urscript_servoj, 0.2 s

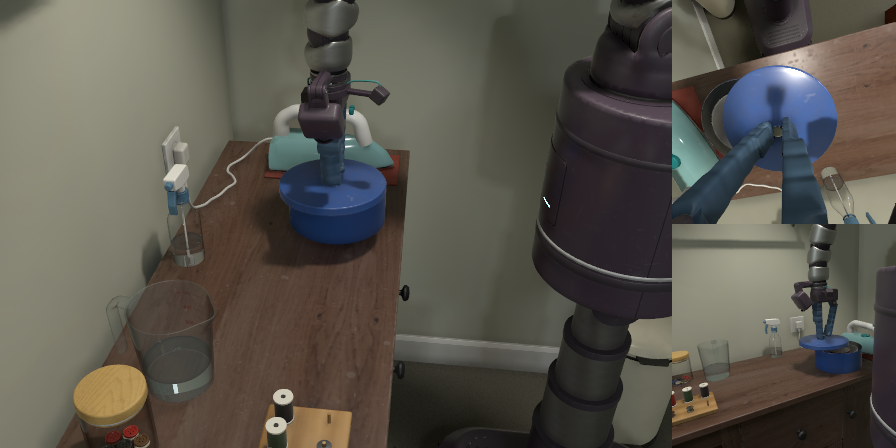R joints -7 17 19 25 -48 11 21, 517 -73 142, -1 -1 -100, 7 100 -1, 18. Torso joints 364. Camera 369 1045 778, 10 -83 -55, -99 -12 0
servoj([-0.1208, 0.2938, 0.3390, 0.4289, -0.8298, 0.1996, 0.3702])
rq_move(216)
set_torso([0.364])

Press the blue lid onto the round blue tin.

servoj([-0.1083, 0.2971, 0.3355, 0.4272, -0.8375, 0.1970, 0.3663])
rq_move(255)
